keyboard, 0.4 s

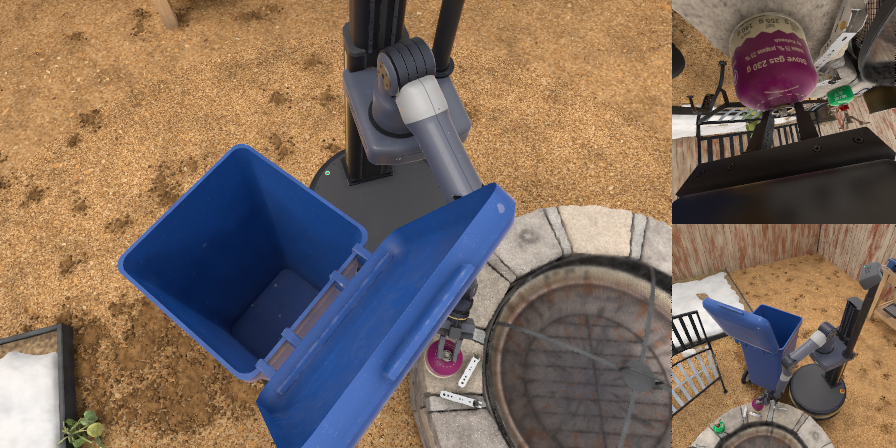R 287 1455 213, -15 63 -76, 98 0 -19, 32. Camera 1555, -3 91 40, 100 3 0

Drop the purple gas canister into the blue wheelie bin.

> d1 r41 w2 x32
